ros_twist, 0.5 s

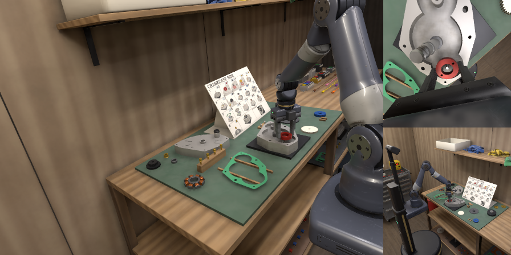R 401 -232 88, 0 0 -100, -54 -84 0, 53. Base. Camera -2 691 581, 66 -63 -40, -73 -68 -13

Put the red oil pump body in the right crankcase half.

twist: {linear: {x: 0.001, y: -0.001, z: -0.033}, angular: {x: 0.00, y: 0.00, z: 0.00}}
gripper: {position: 0.047}
cmd_vel: {linear: {x: 0.000, y: 0.000}, angular: {z: 0.000}}
